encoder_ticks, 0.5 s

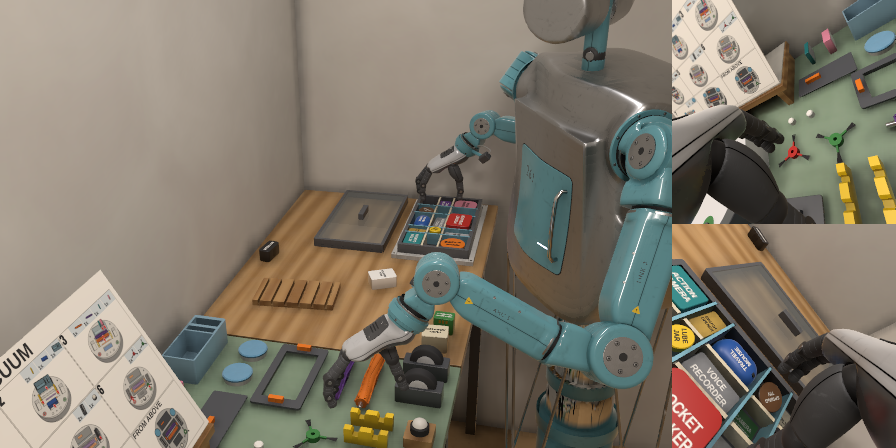R joints -47 11 63 120 59 -57 -24, 122 -562 862, -3 -8 -100, 93 -37 0, 78, tips 15 0 124, 24 93 126, 6 93 125. L joints 27 25 -20 107 17 -84 25, 523 239 907, 0 0 -100, -100 0 0, 96, tips 15 12 123, 21 -106 124, 4 -106 125. Torso joints 344. Base. Camera 758 1203 1668, -18 -89 -43, -98 21 -3
1509,2168,2759,3418,2718,1396,1780,78,15,0,124,24,93,126,6,93,125,2359,2334,1826,3268,2246,1095,2328,96,15,12,123,21,-106,124,4,-106,125,344,0,0,2048

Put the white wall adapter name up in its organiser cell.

1644,2220,2601,3506,2542,1300,1919,79,15,0,124,24,94,126,6,93,125,2358,2334,1826,3267,2246,1097,2328,96,15,12,123,21,-106,124,4,-106,125,345,0,0,2048
